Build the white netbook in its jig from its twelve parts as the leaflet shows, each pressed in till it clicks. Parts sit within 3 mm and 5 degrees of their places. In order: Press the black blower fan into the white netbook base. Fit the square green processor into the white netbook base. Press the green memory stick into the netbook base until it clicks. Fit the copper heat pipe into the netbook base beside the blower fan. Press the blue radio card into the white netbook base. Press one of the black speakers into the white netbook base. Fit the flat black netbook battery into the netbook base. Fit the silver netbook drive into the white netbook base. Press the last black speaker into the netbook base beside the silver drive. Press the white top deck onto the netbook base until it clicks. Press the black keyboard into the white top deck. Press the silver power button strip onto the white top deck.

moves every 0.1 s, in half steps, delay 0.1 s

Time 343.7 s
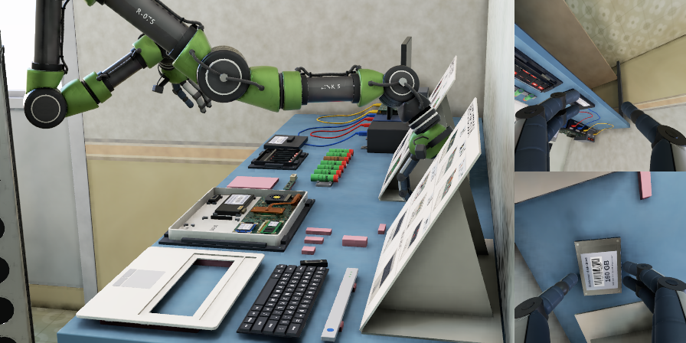C515 R583618626500600500408500540063t500459646i512540647m488539647e481550627 L454591779545584530439504579059t500539646i512463647m488463647e365580724

hold
R497504500t500505500i500495500m500495500
R497500500t500505500i500495500m500495500
Rt500502500i500498500m500499500
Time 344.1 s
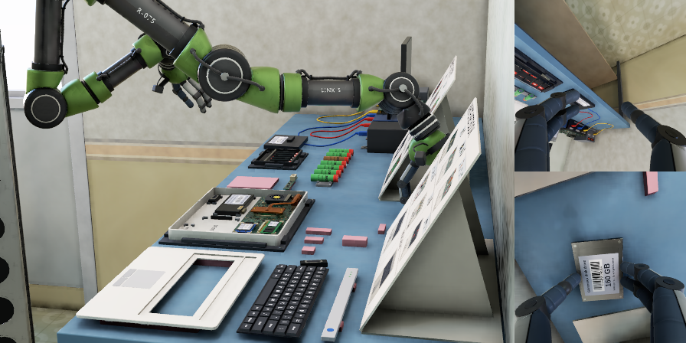C515 R583619626500600500408500540054t500465646i512535647m488535647e481550627 L454591779546584530439504579059t500539646i512463647m488463647e365580724

Rt500507499i500494499m500494499
Rt500514497i500489498m500489498
Rt500518495i500485497m500485497
R497486500i500486497
R497466500
R497440500t500516496
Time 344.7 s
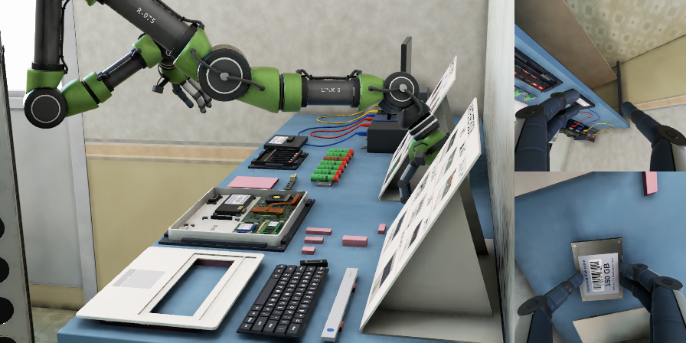C515 R583618626500600500408500540050t500467645i512534647m488534647e481550627 L454591779545584530439504579059t500539646i512463647m488463647e365580724

R497422500
R497424500
R497438500
R497460500
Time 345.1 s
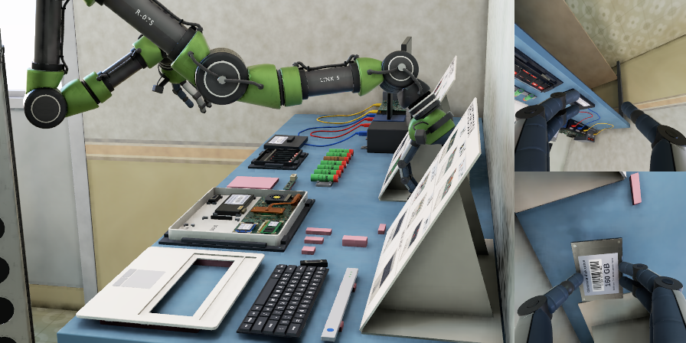C515 R582607626500600500408500540050t500467645i512534647m488534647e480551627 L454591779546584530439504579059t500539646i512463647m488463647e365580724

R498476499
R498486499
hold
hold
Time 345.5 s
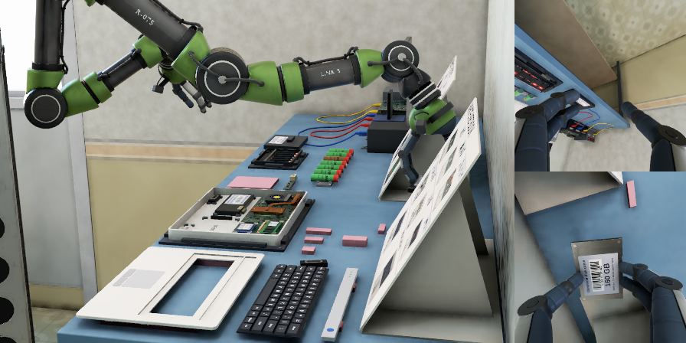C515 R583604626500600500408500540050t500467645i512534647m488534647e480551627 L454591779545584530439504579059t500539646i512463647m488463647e365580724

hold
R474498507
R449498514
R414498522
R393496528
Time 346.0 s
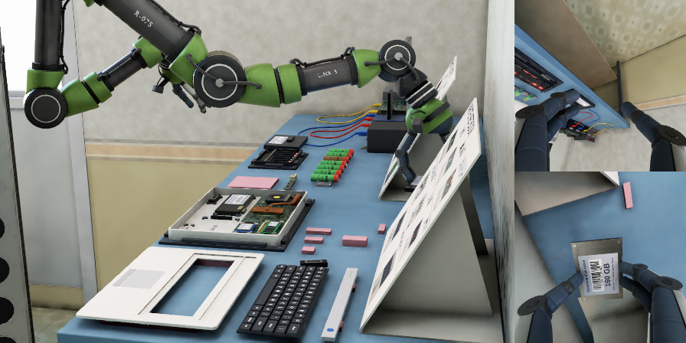C515 R578604627500600500408500540050t500467645i512534647m488534647e474557628 L454591779545584530439504579059t500539646i512463647m488463647e365580724

R379498529
R379498532
R394500526
R417500521
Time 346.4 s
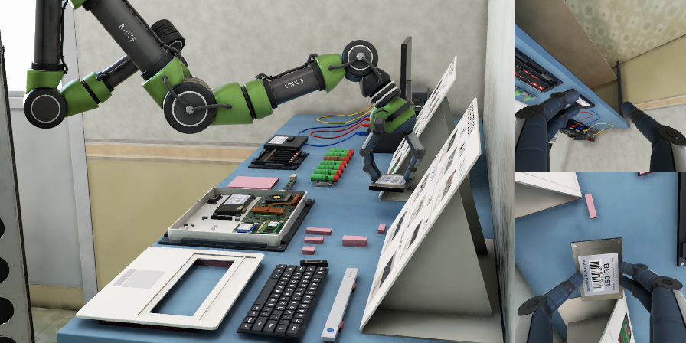C515 R559603631501600500408501540050t500467645i512534647m488534647e457569629 L454591779545584530439504579059t500539646i512463647m488463647e365580724

R447500513
hold
hold
hold
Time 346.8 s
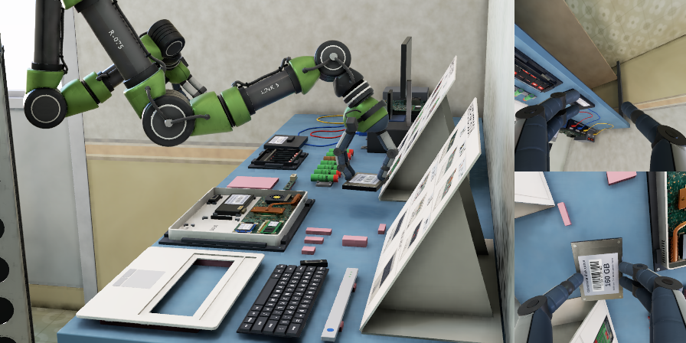C515 R551604634500600500408500540050t500467645i512534647m488534647e452572629 L454591779545584530439504579059t500539646i512463647m488463647e365580724

hold
hold
hold
B497496500
B493488500
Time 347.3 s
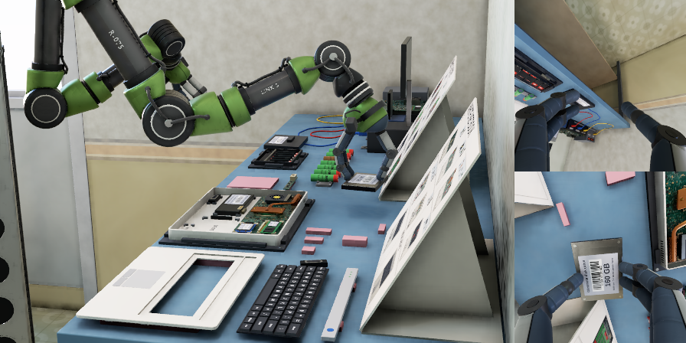C515 R551604633500600500408500540050t500467645i512534647m488534647e452572628 L454591778545584530439505579059t500539646i512463647m488463647e365580724

B488479500
B483471500
B478464500
B474456501
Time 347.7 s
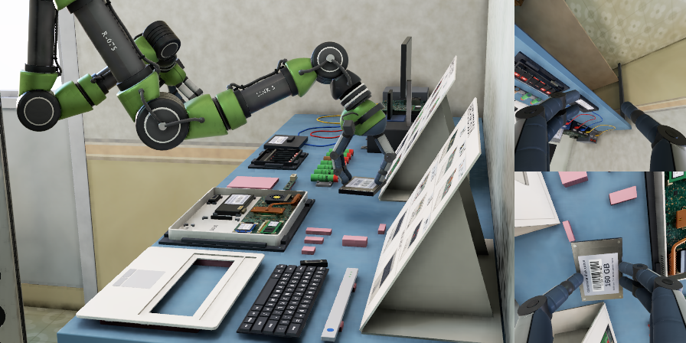C515 R548604621500600500408500540050t500467645i512534647m488534647e449572616 L451591766545584530439505579059t500539646i512463647m488463647e361580711

B470450501
B467446501
B465443500
B464440501
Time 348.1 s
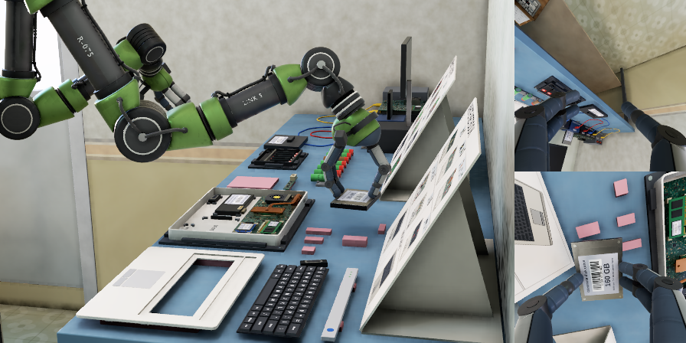C515 R541604597500600500408500539050t500467645i512534647m488534647e442572592 L444591742545584530439505579059t500539646i512463647m488463647e355580687

B463438501
B463438501
B464439500
B465441500
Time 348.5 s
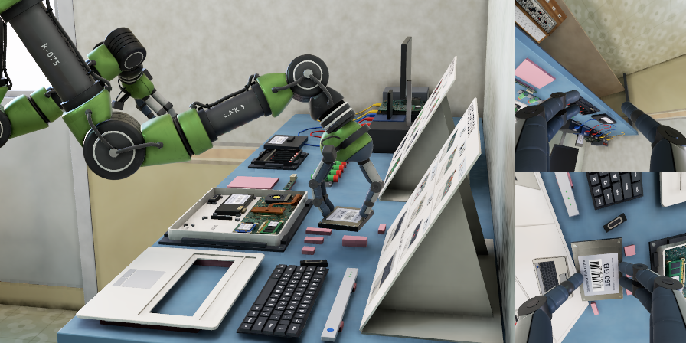C515 R534604568500600500408500539050t500467645i512534647m488534647e435572563 L436591713545584530439504579059t500539646i512463647m488463647e347580658

B467444501
B470449501
B473455501
B477462500
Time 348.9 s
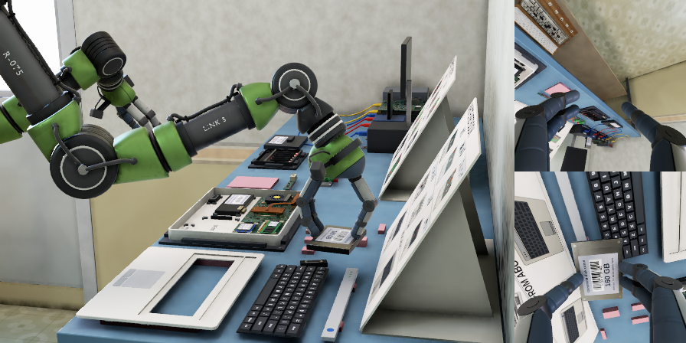C515 R527604544500600501408500539050t500467645i512534647m488534647e429572539 L430591688545584531439504579059t500539646i512463647m488463647e341580634

B481469500
B486477500
B491485500
hold
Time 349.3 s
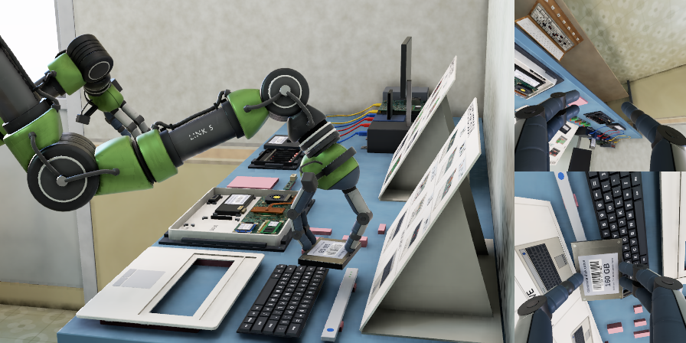C515 R524604532500600501408500539050t500467645i512534647m488534647e426572528 L427591677545584531439504579059t500539646i512463647m488463647e338580622

hold
hold
hold
hold
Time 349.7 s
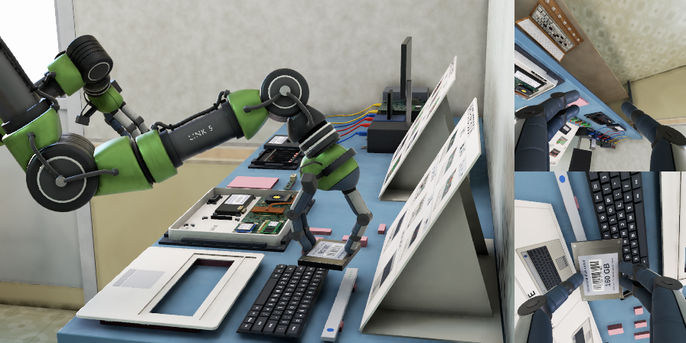C515 R525604533500600500408500539050t500467645i512534647m488534647e426572527 L427592678545584530439505579059t500539646i512463647m488463647e338580622

hold
hold
hold
hold
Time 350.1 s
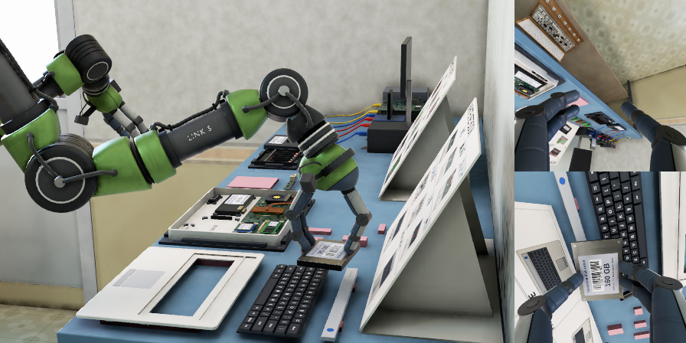C515 R524604532500600500408500539050t500467645i512534647m488534647e426572527 L427591677545584531439504579059t500539646i512463647m488463647e338580622

R487498525500498500500
R470500551
R452502585500496500500
R440504606500494500500
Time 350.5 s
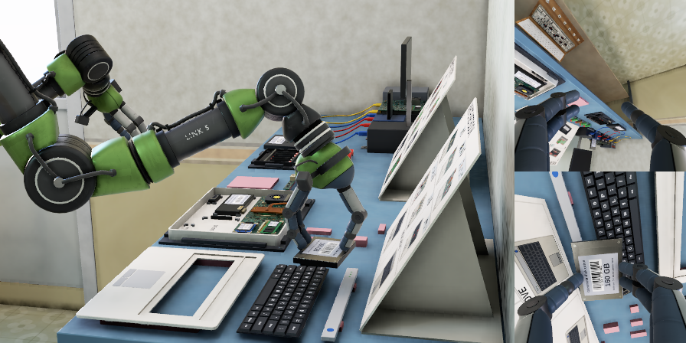C515 R521604539500600500407500538050t500467645i512534647m488534647e423573529 L427591677545584531439504579059t500539646i512463647m488463647e338580622

R431504622500492500500
R427504627500492500500
R424504627500492500500
R423504626500494500500
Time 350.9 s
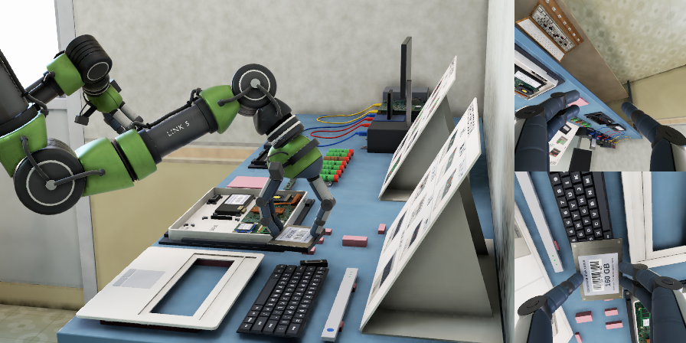C515 R510605560500600500406500534050t500467645i512534647m488534647e416575534 L427591677545584531439504579059t500539646i512463647m488463647e338580622

R420504626500494500500
R417506624502492501500
R414504621502492501500
R411504618502492501500
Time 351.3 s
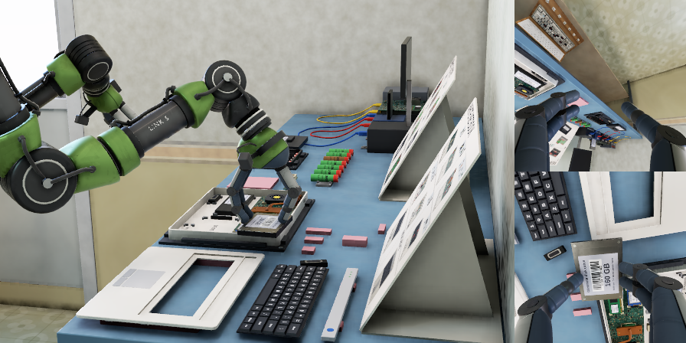C515 R496606580500600500405500530050t500467645i512534647m488534647e411576539 L427591677545584531439504579059t500539646i512463647m488463647e338580622

R409504617502492501500
R407506613
R412508604502494501500
R422512589502494501500
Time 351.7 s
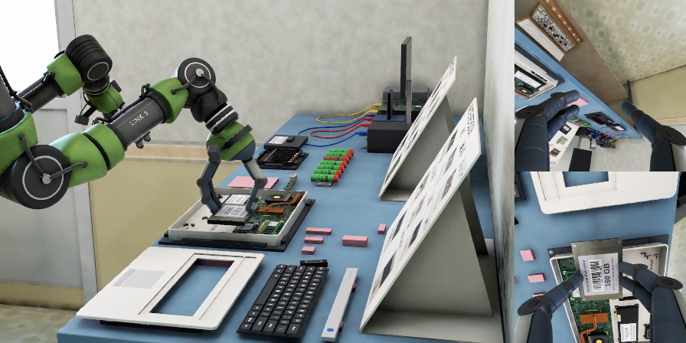C515 R481607600500600500404500526050t500467645i512534647m488534647e407576545 L427591677545584530439504579059t500539646i512463647m488463647e338580622

R443516564
R463520537
R483518517
R493514505
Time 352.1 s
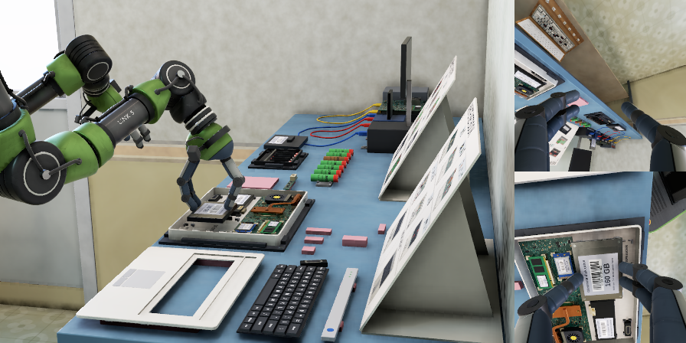C515 R474610608500600500403500524050t500467645i512534647m488534647e405576547 L427591677545584530439505579059t500539646i512463647m488463647e338580622

R497508500
hold
hold
R498498499
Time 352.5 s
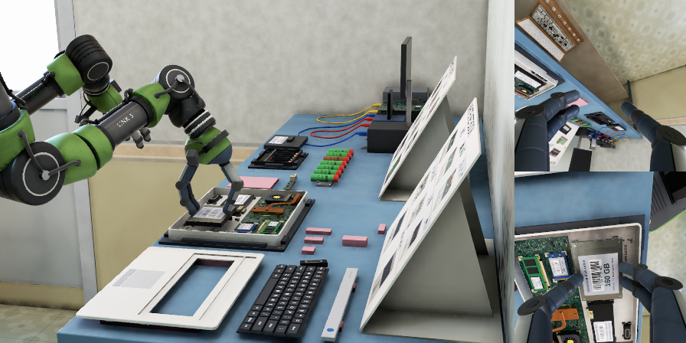C515 R474612609500600501403499524050t500467645i512534647m488534647e404576547 L427591677545584530439505579059t500539646i512463647m488463647e338580622

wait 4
R500498497
hold
hold
R501508498
R504518498500498497500
R504524498
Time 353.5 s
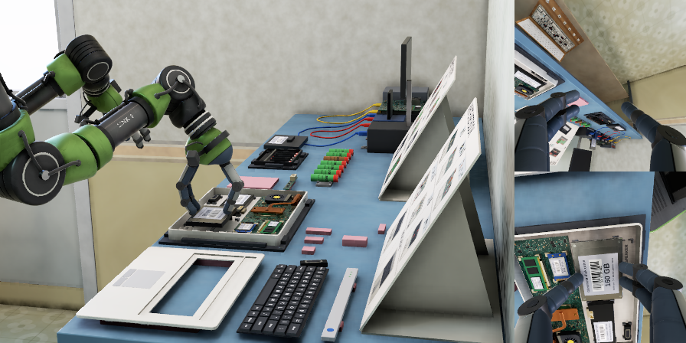C515 R474613609500600501403500524050t500467645i512534647m488534647e404576547 L427591677545584530439505579059t500539646i512463647m488463647e338580622

R503526497
R501522498500500500500
R498522499
R498524499
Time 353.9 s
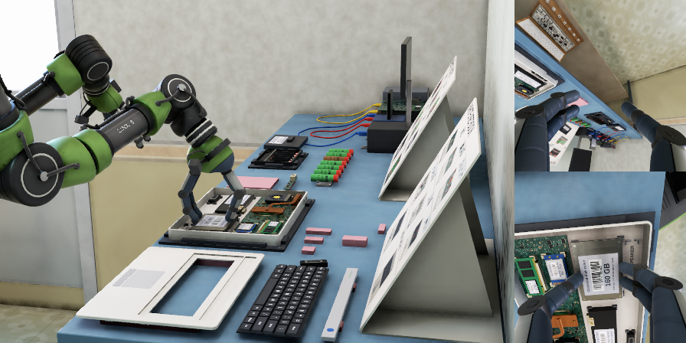C515 R475616609501600501403500524049t500468645i512534647m488534647e404576546 L426591677545584530439505579059t500539646i512463647m488463647e338580622

R500528497
R500532497
R500536497
R500536497
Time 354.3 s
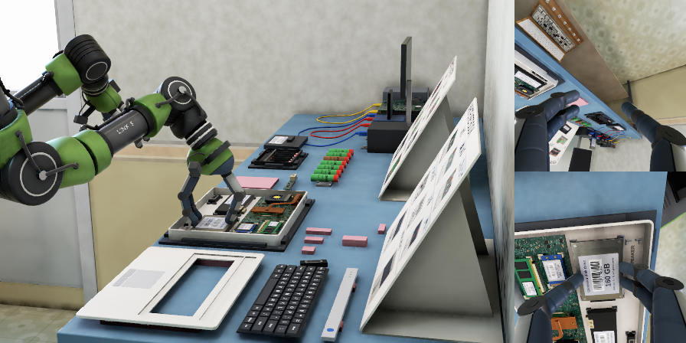C515 R475617609500600501403500524050t500468645i512535646m488534646e404576546 L426591677546584531439505579059t500539646i512463647m488463647e338580622

hold
hold
hold
R498520496 L495500527497500510500
R498506496m500486498 L488498555496498520500
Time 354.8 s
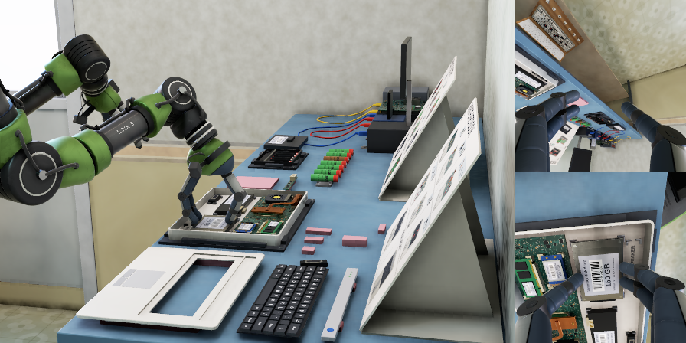C515 R475617609500600501403500524050t500468645i512535646m488534646e405576547 L426591677545584530439504579059t500539646i512463647m488463647e338580622

R498502496t500510498i500489499m500490499 L476498587500496521500
R500500497t500501500i500497500m500497500 L470500598510494516500
R498492496t500494501i500502501m500502501 L468498585517496504500
R498482496t500493501i500503500m500503501 L473498563519496495500
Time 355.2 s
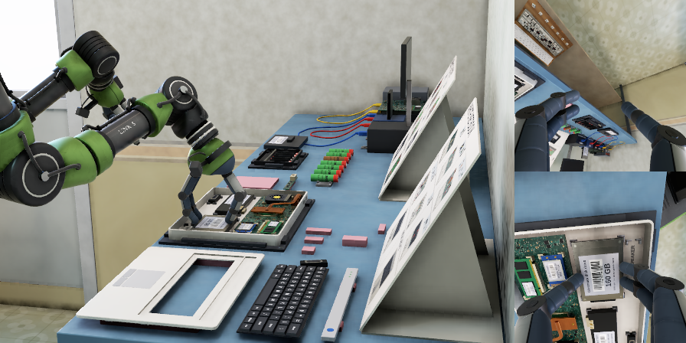C515 R475617609500600500403500524050t500468645i512535646m488535646e404576546 L422591692536587533437496577059t500539646i512463647m488463647e345581623

R501460493503502497500t500493501m500504501 L479498537516498493500
R507442488506508492500t500505500i500495500m500496500 L488498521512498495500
R531438466521526481500t500512500i500488500m500488500 L494498508508500496500
R556446440534544469500t500512500 L497498503
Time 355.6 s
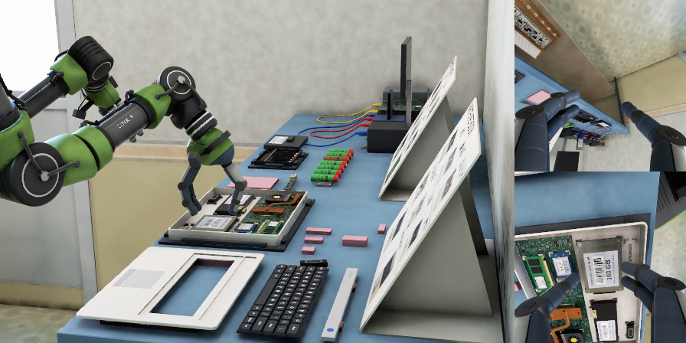C515 R476609607504600504404503528049t500467646i512533647m488533647e404576545 L419591698538583540436492576059t500539646i512463647m488463647e342581620

R578460417546560458500t500512500i500488500m500488500
R588470404550570456500t500512500i500488500m500487500
R595480400544576464500t500503499i500498499m500497499
R598488397535578477500t500508497i500494498m500493498
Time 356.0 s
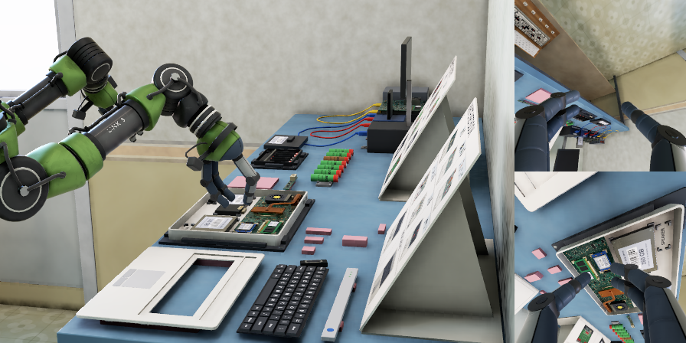C515 R491603593531592523423510563023t500480646i512520647m488520647e399579535 L419591698539583541436492576059t500539646i512463647m488463647e342581620

R601498399518580500500t500501500i500498500m500499500
R601508399505582522500t500507499i500494499m500494499
R599516401493580546500t500510497i500492498m500491498
R594520404488574561500t500500501i500498501m500498501
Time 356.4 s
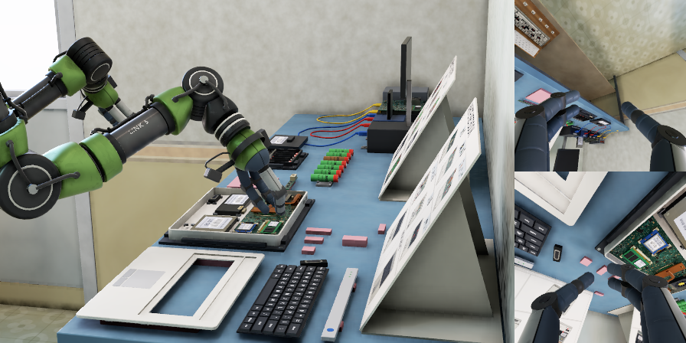C515 R508605577534593514459501591012t500486644i512516645m488515645e412575539 L419591698539583541436492576059t500539646i512463647m488463647e342581620

R582524415487564562500t500501500i500499500m500499500
R566528428489552556500t500505499i500495499m500496499
R543528450492536538500t500497502i500501501m500502501
R520528470495520522500t500496502
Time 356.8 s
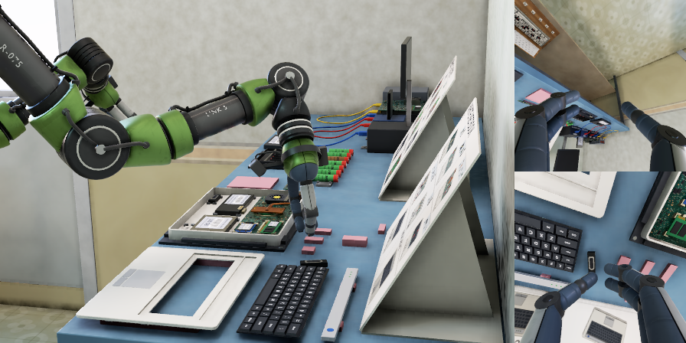C515 R520609564504600501490499600005t500489643i512512645m488512645e437561545 L419591698538583541436492576059t500539646i512463647m488463647e342581620

R506522487498510509500t500494502
R501516496
hold
hold
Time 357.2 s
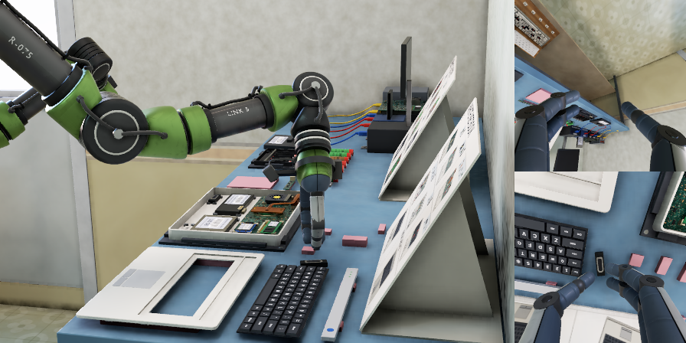C515 R521613562500600500495500600015t500484645i512515647m488515647e440559545 L419591698539583541436492576059t500539646i512463647m488463647e341581620

hold
hold
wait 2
R494512498499500502500
R491526498
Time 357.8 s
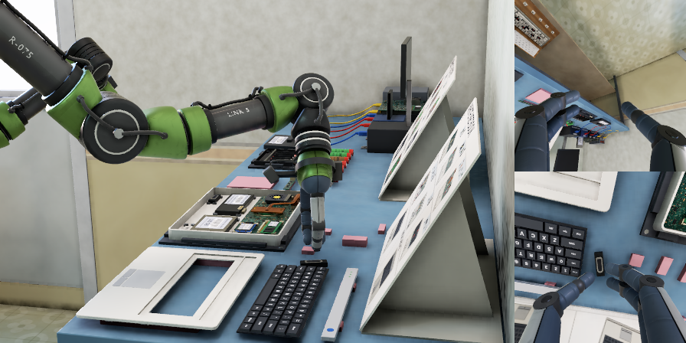C515 R521613562500600500495500600015t500484645i512515647m488515647e440559545 L419591698539583541436492576059t500539646i512463647m488463647e342581620

R491536498
R496536499t500504500i500495500m500495500
R497524500t500505500m500494500
R498514499t500505500i500494500
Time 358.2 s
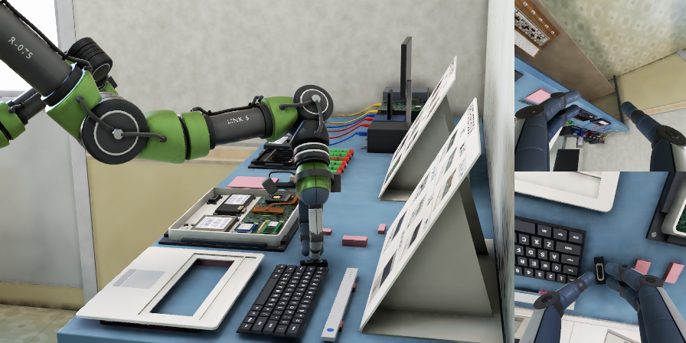C515 R520619562500600499495501600009t500486646i512513647m488513647e440559546 L419591698539583541436492576059t500539646i512463647m488463647e342581620

R498504499t500505500i500494500m500494500
Rt500505500i500494500m500494500
Rt500505500i500494500m500494500
Rt500501499i500498499m500498499
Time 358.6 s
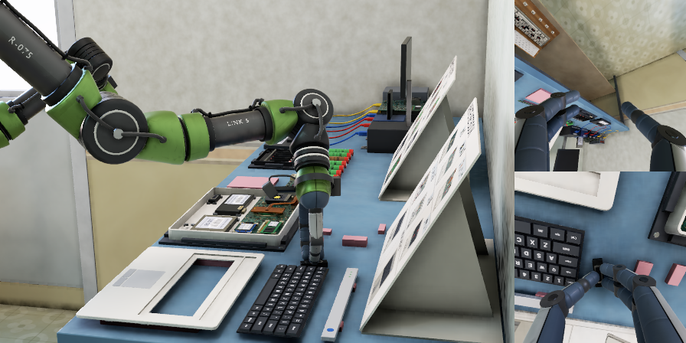C515 R520619562500600500495500600000t500491646i512507647m488507648e440559546 L419591698539583541436492576059t500539646i512463647m488463647e342581620

Rt500506497i500495497m500495497
R498500499t500510495i500492496m500492496
R498484499t500513493i500490495m500490495
R498466499t500513494
R498458499
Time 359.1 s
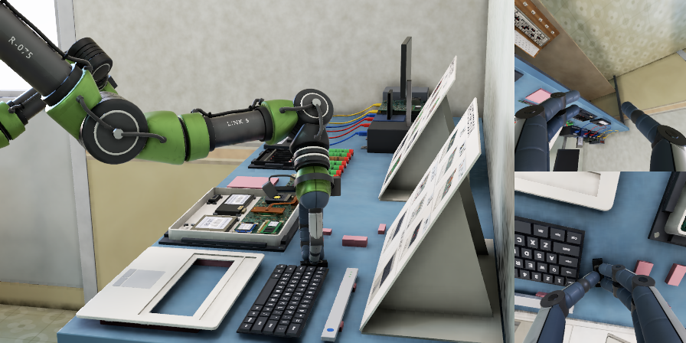C515 R520619562500600500495500600000t500491645i512507647m488507647e440559546 L419591698538583541436492576059t500539646i512463647m488463647e342581620

R498460499
R496472499
R498482499
R498490499
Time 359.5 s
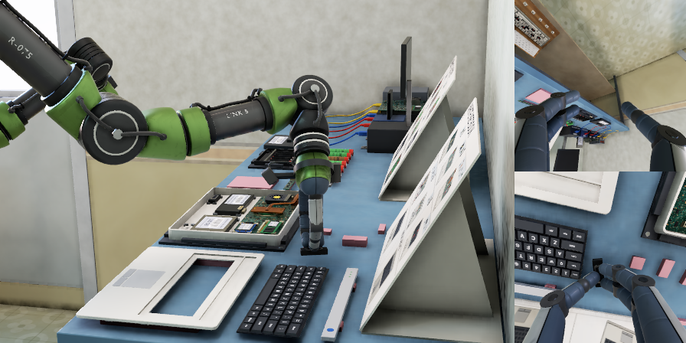C515 R520613562500600500495500600000t500491645i512507647m488507647e440559545 L419591698539583541436492576059t500539646i512463647m488463647e342581620

hold
hold
hold
R485480508500492500500
R469466524500480500500
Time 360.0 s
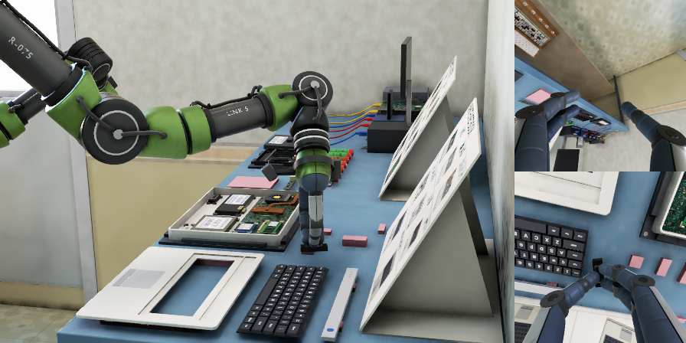C515 R520612562500600500495500600000t500491645i512507647m488507647e440559546 L419591698539583541436492576059t500539646i512463647m488463647e342581620

R440468549500462500500
R415480570500446500500
R395492584500434500500
R387496591500428500500
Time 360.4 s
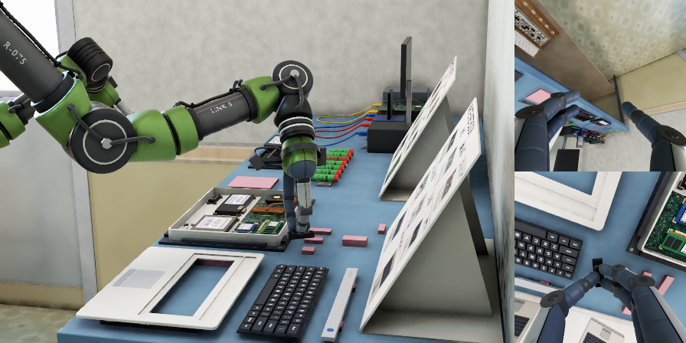C515 R510608570500600500473500596000t500491645i512507647m488507647e429566547 L419591698538583541436492576059t500539646i512463647m488463647e342581620

R386498589500428500500
R384500588502428501500
R382500584502428501500
R381500583502428501500
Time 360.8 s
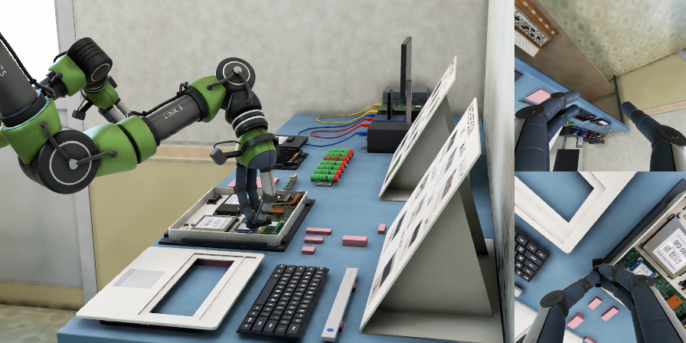C515 R492607586500600499436501577000t500491645i512507647m488507647e414573546 L419591698539583541436492576059t500539646i512463647m488463647e342581620

R379498581500430500500
R381500580500432500500
R390502572500436500500
R403508562502444501500
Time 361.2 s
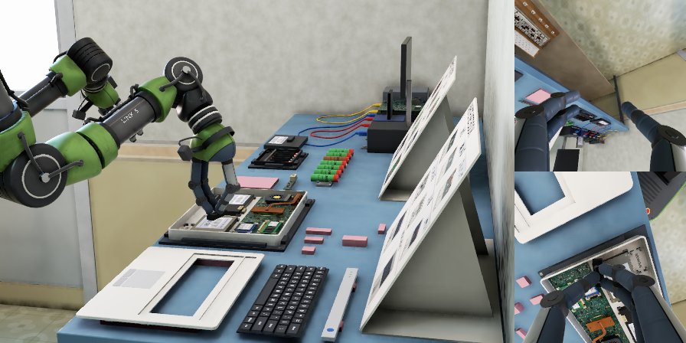C515 R472607599501600499411501546000t500491645i512507647m488507647e402577544 L419591698539583541436492576059t500539646i512463647m488463647e342581620

R430514543502460501500
R455520525502476501500
R478518510
R492514504
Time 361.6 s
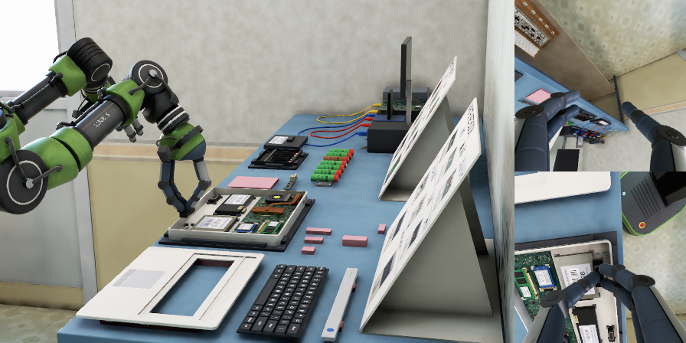C515 R461610607500600499403501525000t500491645i512507647m488507647e398578542 L419591698539583541436492576059t500539646i512463647m488463647e342581620

hold
hold
hold
hold
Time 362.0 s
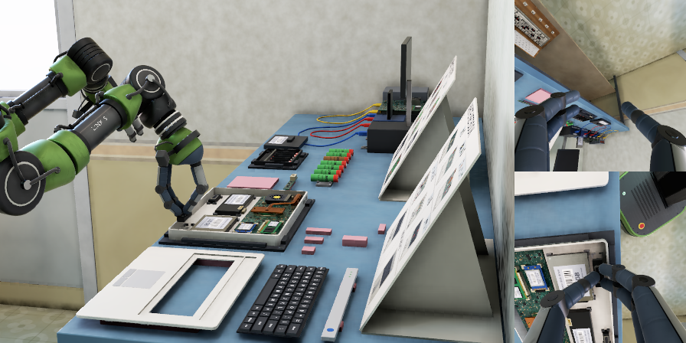C515 R460611607500600500403500524000t500491645i512507647m488507647e398578542 L419591698539583541436492576059t500539646i512463647m488463647e342581620

R500512497
R500522497
R500530497
R498528499498500499500
Rt500508496i500494497m500494497
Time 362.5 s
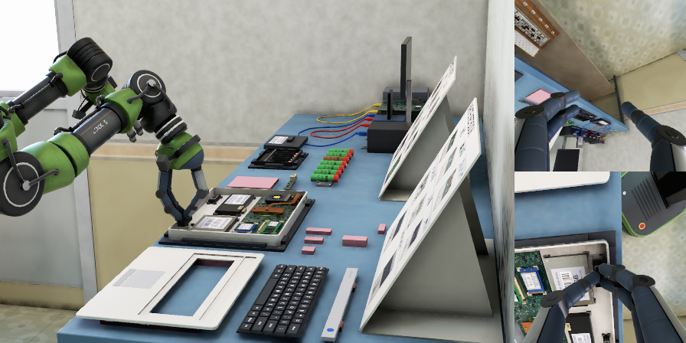C515 R461615607500600500403500524000t500491645i512507647m488507647e397579541 L419591698539583541436492576059t500539646i512463647m488463647e342581620

R498506499t500500499i500502499m500502499
R498492499t500495500i500507500m500507500
R500484497t500501500i500499500m500499500
R504482498t500506498i500494499m500495499
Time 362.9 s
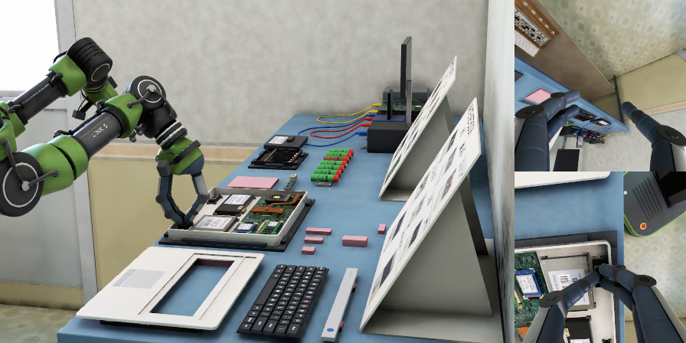C515 R461616607501600499403501524003t500489645i512509646m488509646e397578541 L419591698539583541436492576059t500539646i512463647m488463647e342581620

R508488496t500513495i500489497m500489497
Rt500512494i500490496m500490496
R504500498t500508496
R501510498t500507497
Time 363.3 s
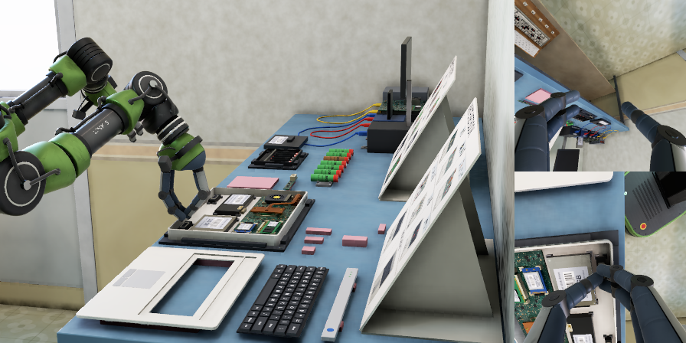C515 R462614607501600499403501524000t500496643i512503645m488503645e398578542 L419591698539583541436492576059t500539646i512463647m488463647e342581620

R498520499
R498524499t500504499i500496499m500496499
R498522499t500498502i500501501m500501501
R498518499
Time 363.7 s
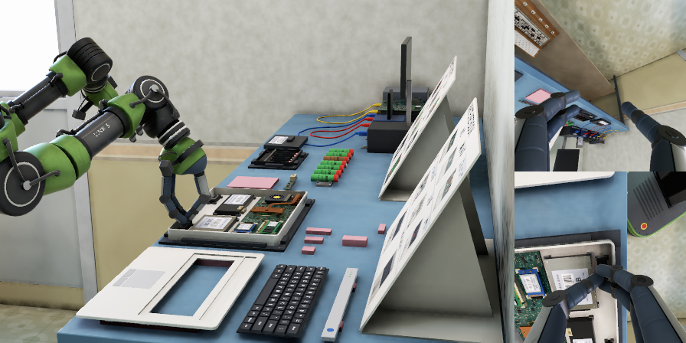C515 R462617607501600499403501524000t500496643i512503645m488503645e398578541 L419591698539583541436492576059t500539646i512463647m488463647e342581620

R500522497
R500526497
R500530497i500501501m500501501
R500530497t500503499i500500501m500500501
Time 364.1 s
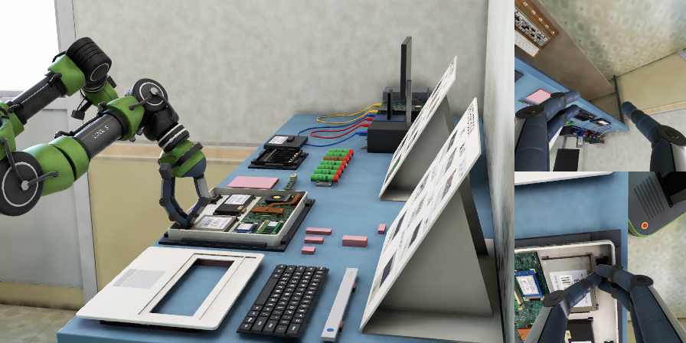C515 R462617607501600499403501524000t500494645i512502644m488502644e397578541 L419591698539583541436492576059t500539646i512463647m488463647e342581620

R501530498t500507497i500497500m500496500
Rt500510495i500494499m500494499
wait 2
R503518497m500495499
R503506497
